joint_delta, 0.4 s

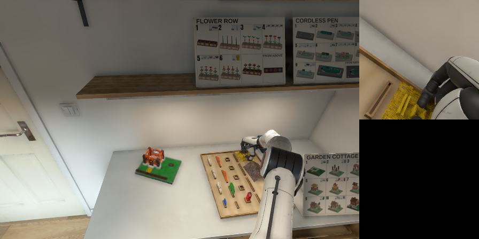R joints 33 65 55 30 39 -74, 795 -367 9, 2 0 -100, 100 4 2, 8, tips 25 45 155, 25 84 156, 9 64 90, -14 60 80, -31 60 73. Torso joints 536. Base. Camera 31 147 824, 84 -7 -54, -9 -100 0

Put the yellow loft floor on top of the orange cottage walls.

R500496500491505507492t501507498i501493497m500501499r500500500l501499500 B500500500
